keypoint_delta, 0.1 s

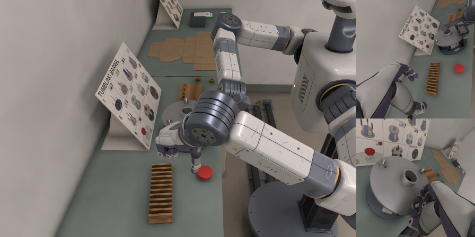R 77 666 791, -1 100 2, -41 -3 91, 8, tips 17 30 106, 18 62 108, 7 45 65, -10 41 58, -22 41 53. L -13 486 441, 1 100 0, 64 0 -77, 63, tips 15 -8 124, 23 -86 126, 6 -85 126, -10 -41 66, -22 -39 59. Base. Camera 771, -3 63 77, 100 5 0

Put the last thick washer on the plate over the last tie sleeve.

R500500500502500496498500504t500498500i500502500m500500500r500499501l500500500 L500500500503500496497500503t500501500i500500500m500500500r500500500l500500500
